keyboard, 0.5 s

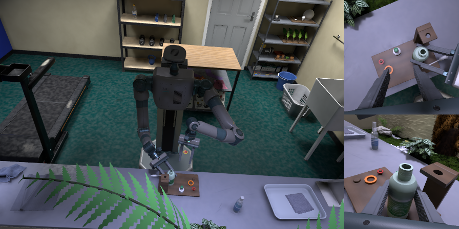R 92 1305 870, 64 37 -67, -72 0 -69, 53. L 167 1167 912, -9 94 -33, -96 0 27, 56. Base. Camera 1388, 5 65 76, 100 -7 0

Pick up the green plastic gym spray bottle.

R> a40 r20 w31 x10 L> d41 f93 w1 q4 j1
